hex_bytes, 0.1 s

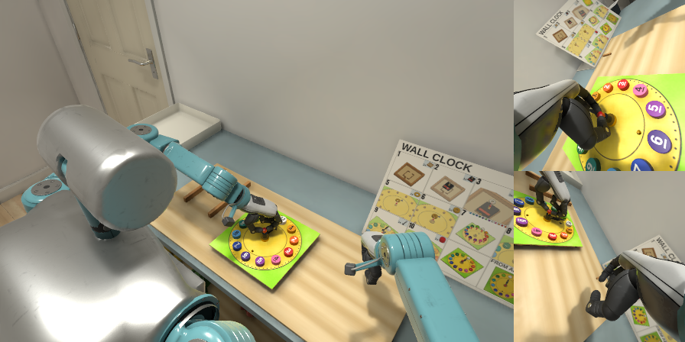R 221 653 449, 0 100 0, 9 0 100, 12, tips 17 28 107, 18 66 108, 7 43 74. L -8 733 638, 0 100 0, -97 0 -26, 2, tips 18 -34 106, 19 -57 107, 6 -45 63. Base. Camera 801, -3 62 78, 100 4 0

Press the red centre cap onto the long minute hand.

800800800800800800E128008008008008008008008008007FE80180E800800800FFF800800800800800800800800800800800800
